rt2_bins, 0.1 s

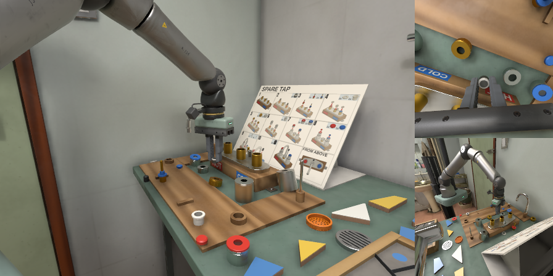R 645 28 66, 0 0 -100, 3 100 0, 18. Base. Camera 76 -345 285, 80 56 -23, 56 -82 -4

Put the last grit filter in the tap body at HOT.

0 140 129 139 128 128 128 223 128 128 128
